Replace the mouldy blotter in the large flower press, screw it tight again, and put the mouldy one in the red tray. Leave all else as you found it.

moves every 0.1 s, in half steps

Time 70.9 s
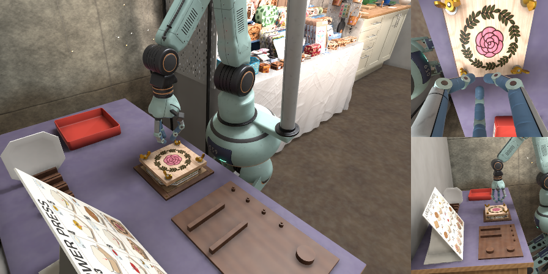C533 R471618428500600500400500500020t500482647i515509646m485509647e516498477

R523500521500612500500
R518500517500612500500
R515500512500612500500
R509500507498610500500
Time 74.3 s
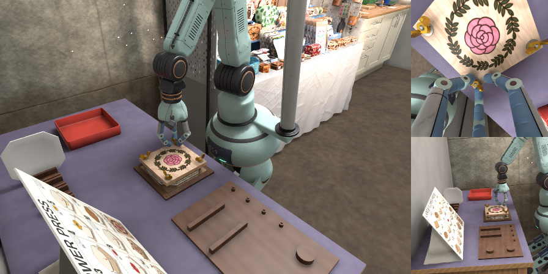C533 R476624431500600500409500542021t500482646i515509646m482509647e515498477

R500500498500482500500
R500500498500488500500t500499501m508499498
hold
R500500500m509499497
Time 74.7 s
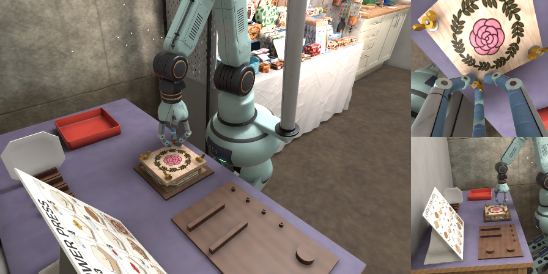C533 R476624430500600500406500535021t500482647i515509646m482509647e515498477

hold
R500500500500496500500
R502500500500484500500m509499496
R504502501500470500500t500499500m509499496
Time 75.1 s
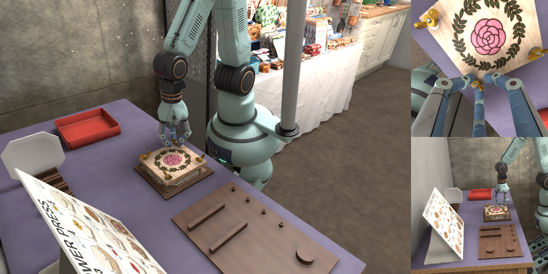C533 R476624430500600500405500530020t500482647i515509646m484509647e515498477

R504502501500456500500m509499496
R504500499502446500500
R504500499502436500500
R504500499500428500500
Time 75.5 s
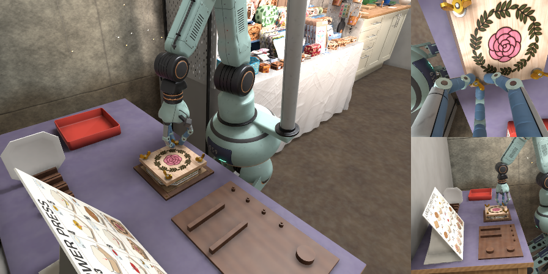C533 R477624430500600501400500491019t500482646i515509646m485510646e515498477

R506500499500418500500
R508500499500408500500m507498498
R508500501500400500500m506498498
R508498503500392500500
